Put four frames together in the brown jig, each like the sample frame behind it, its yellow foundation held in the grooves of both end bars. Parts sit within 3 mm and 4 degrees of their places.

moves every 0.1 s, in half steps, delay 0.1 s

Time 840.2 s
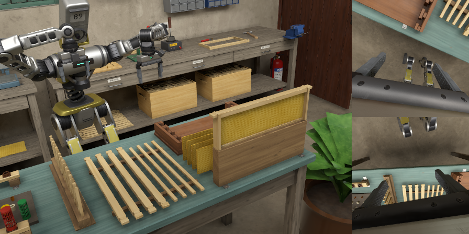C524 R373614630500600500579500561110e306571606 L457629653500600500421500439110e470584723

hold
R500494500 L500494500
R500482500e500482500 L500482500e500482500
R500466500e500464500 L500466500e500464500
R500454500e500454500 L500452500e500454500
R500448500e500454502 L500448500e498454500
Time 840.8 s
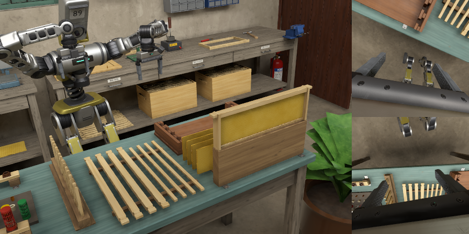C524 R373607630500600500579500561110e306565607 L457622653500600500421500439110e469578723

R500452500e500458502 L500452500e498458500
R500462500e500462500 L500462500e500462500
R500464500e500462498 L500466500e502462500
R500470500e500462496 L500472500e502462500
Re498478498
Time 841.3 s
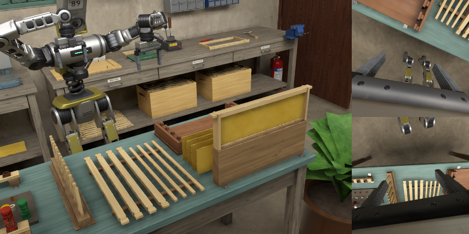C524 R373596630500600500579500561110e306554607 L457611653500600500421500439110e469567723

L500498500
hold
hold
hold
hold
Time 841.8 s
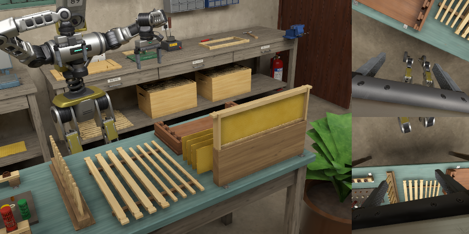C524 R373596630500600500579500561110e306553607 L457611653500600500421500439110e469566723

B500500508
B500500524
L502500502 B500500542
L504500504 B500500555
R502500502 B500500563
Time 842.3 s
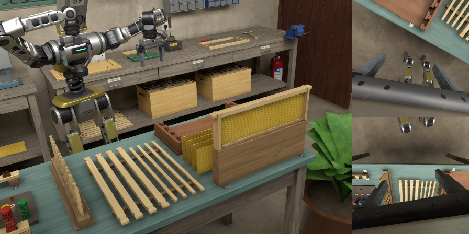C524 R382596633500600500572500570110e318553602 L464611665500600500428500430110e468566736

B500500565
B500500561
B500500551
B500500536
B500500518
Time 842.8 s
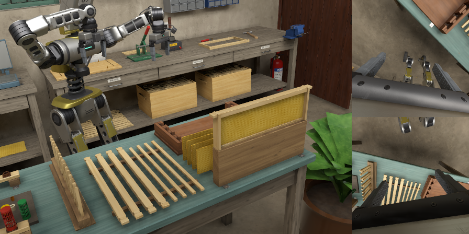C524 R398596642500600500556500583110e341553598 L471611689500600500444499417110e460566760

L498500498 B504500506
R498500498 L498500496 B514500505
B528500510
B541501517
B550501522
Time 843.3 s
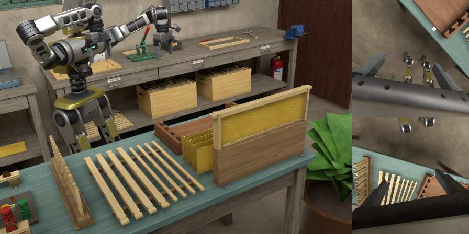C524 R409596638500600500553500585110e354553592 L480611688500600500447500415110e467566758

B557501526
L500500502 B562501528
B564502528
R504500500 B562502527
B558502525
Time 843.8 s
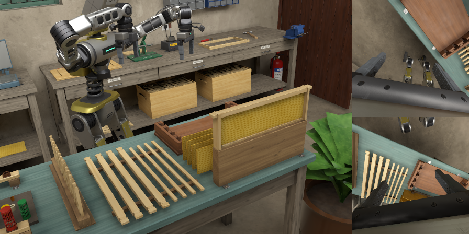C524 R445596627500600500544500590110e395553576 L511611684500600500456500410110e490566753

B551501523
B541501519
R496500500 L498498500 B529500514
B517500507
hold
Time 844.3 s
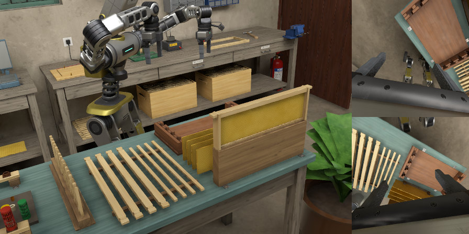C524 R468596623500600500538500592110e421553569 L530611684499600500462500408110e505566751

hold
hold
hold
hold
hold
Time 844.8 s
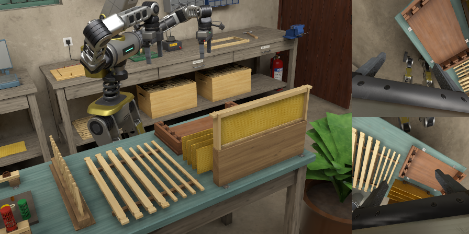C524 R467596623500600500538500592110e420553569 L529611684500600500462500408110e505566751

L500500500
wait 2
R499512486 L506506498500486500500
R497526470500504500500 L514512499500470498500
R498538452500508500500 L518516497500454496500
R499546442500512500500 L518516495498444496500
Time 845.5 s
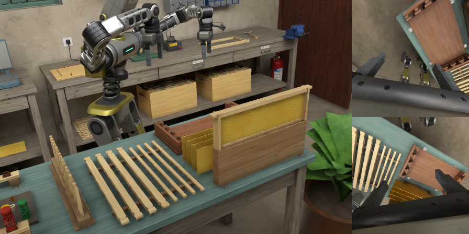C524 R467600618500600500540500592110e417557565 L531612684501600500476500403110e505567750

R497550438500516500500 L518514497498438496500
R497550436500518500485 L518514499500438496500
R497550434500518500500e461536476 L516514499500438496500e498492490
R497550434500518500477e461534480 L516514497500438496489e499490488
R497548434498518500500e463532482 L516512497502438496500
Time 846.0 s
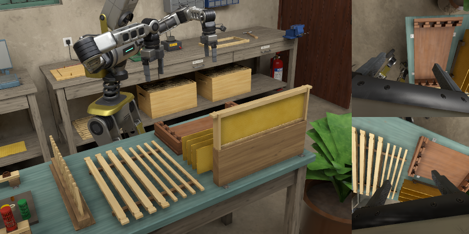C524 R466613601500600501553499584083e407568557 L536617683504600501533500406110e505566748

R497550434498520500487 L516514499502438496486
R497548434500520500500 L516514499502438496500
R497548434500520500488 L514514499502438496493
R497548432498520500500 L514514499502438498500
R497548432498518500487 L514512499502438498492
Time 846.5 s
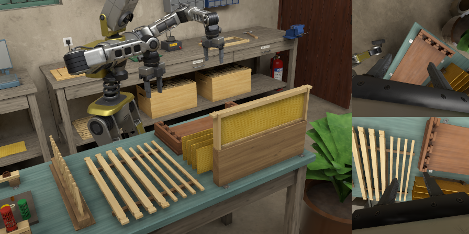C524 R465627583500600500568500573057e398578554 L540620682505600506580500439085e506565744

R497548434500518500500 L514512501504438498500
R499548434500520500488 L514512499504438498493e501494476
R497548432500520500500 L512512497504438498500
R497546432498518498500 L512510497504438498494
R497546432498518500500 L512512499504440500500
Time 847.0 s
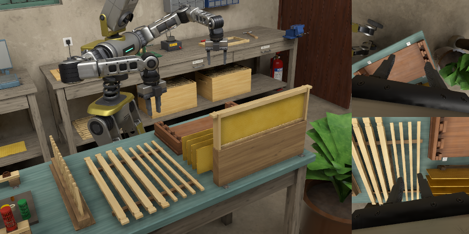C524 R465640564500600500580500560032e393585553 L544624682501599512600500493063e507565737

R499548432500518500500 L512512499502440500493
R499548434500516500500e496504500 L512512499504438500500
R497546434498514500500 L512512499504438500493
R497544432498508500500 L512510497502438500500
R497548434500504500500 L512510497502438502493
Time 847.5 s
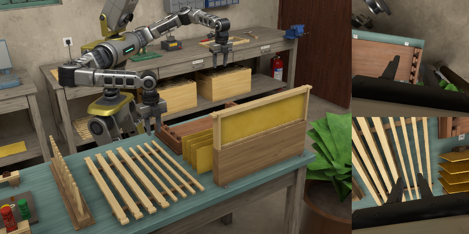C524 R464652546500600500588500548032e393587552 L547627681493599513587500549050e509567732

R499544438 L514512497504438502500
R499538446 L514512497504438502493
R498528460 L512510497502438504500e503508484
R499516476 L512510497500438502495e505506486
R499508488 L514510495500438502500
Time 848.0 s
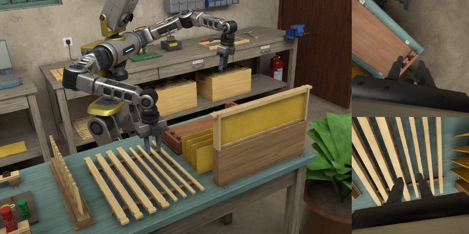C524 R464662532500600500588500547032e397589552 L551629680483598508545500589030e510570727

L514510495502440504500
L514510495502440504500
L514512495500438504500
L516512497500438502500
L518510497500438502500
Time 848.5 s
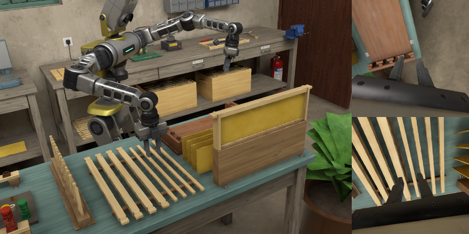C524 R463663531500600500588500547032e397589552 L554633679478597498489500599031e511574726

L516510495498438504500
L518512493498438504500
L520510493498438502500
L520510495498438502500
L520510495496438502500
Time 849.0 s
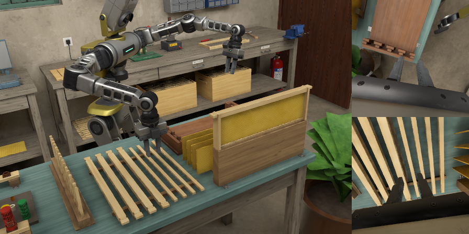C524 R463663531500600500588500547032e397589552 L560635677480597484436500577031e511576728

L522512495496438502500
L522512495496440502500
L522510495496442502500
L518508497498454500500
L512506499498468500500
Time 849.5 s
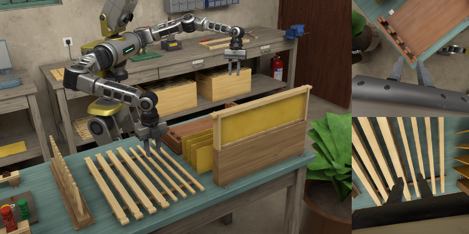C524 R463663531500600500588500547032e397589552 L565638676491596472405500531031e511576732

L506502498498484500500
hold
hold
hold
R502526500
R502554500
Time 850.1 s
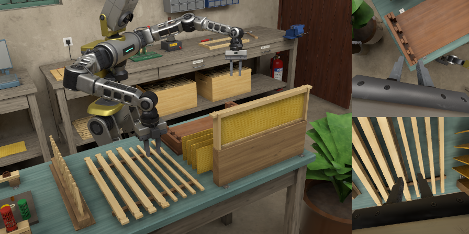C524 R464664531500600500588500547032e398590552 L566639676494595471402500521031e511576733

R502578500
R502588500
R500588500
R500578500
R502558500
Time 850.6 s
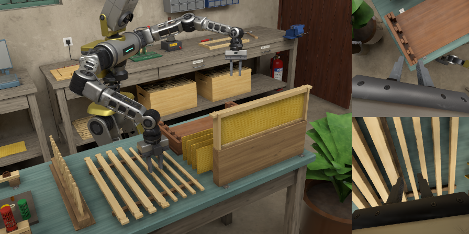C524 R464685531499600500588500547032e405597552 L566639676494595471402500521031e511576733

R500538500e516510503
R500520500e508502502
R500510500e508502500
hold
hold
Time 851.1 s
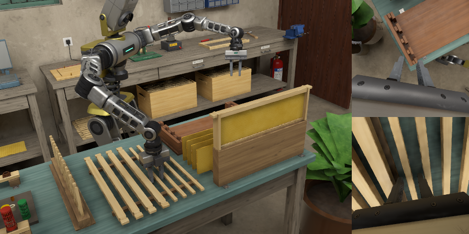C524 R464693531500600500588500547032e408598553 L566639676494595471402500521031e511576733

hold
R500500500500500500468 L500500500
R500500500
hold
hold
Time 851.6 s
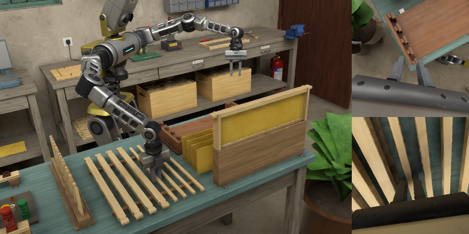C524 R464693531500600500588500547013e408598553 L566639676494595471402500521031e511576733

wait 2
R502474502
R505446510500502500500
R520432533500516500500
R533432556502530500500
R541436566502536500500
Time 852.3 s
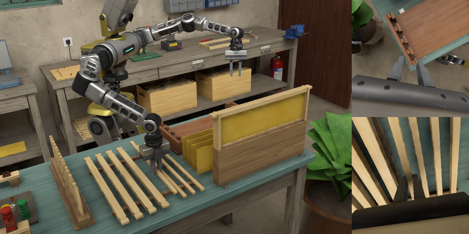C524 R467682536500600500592500539013e405593552 L566639676494595471402500521031e511576733

R539442568504536502500
R537448570504538502500
R535452570504538500500e522472505
R533456570502538500500e522476505
R533458568502540500500e528478507
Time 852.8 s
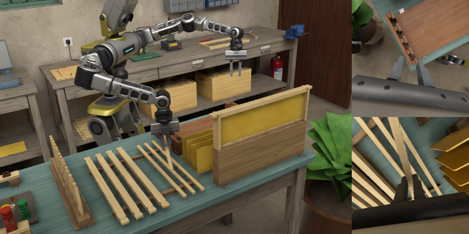C524 R477667554500600502600500506013e409587553 L566639676494595471402500521031e511576733

R535462566504540500500e530484507
R539464566504538500500e534484510
R545472566502538500500e545482514
R551478563502538498500e553484519
R555486563504538498500
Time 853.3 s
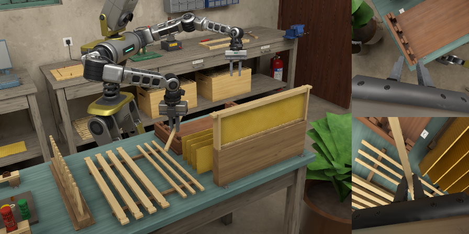C524 R488658573501600504595500470013e421582557 L566639676494595471402500521031e511576733

R557494561502538498500
R559500561502538498500
R559506561502538498500
R561514561502538498500
R561520563502538498500
